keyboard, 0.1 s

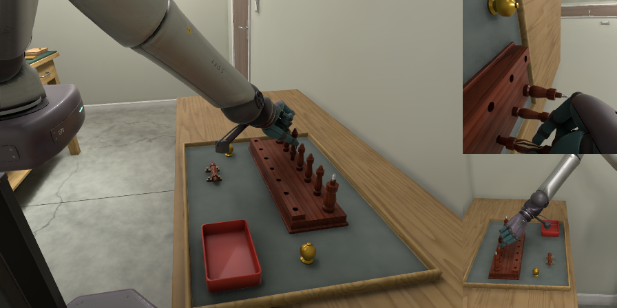R 143 317 648, 75 65 13, -16 -1 99, 1, tips 15 35 124, 16 58 125, 6 44 69, -10 40 61, -21 40 55. Base. Camera 1265, -1 48 88, 100 2 0

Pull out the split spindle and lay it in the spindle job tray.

> a6 r4 s5 i6 e4 j3 x1 middle 0 0 -1 little 0 0 -1
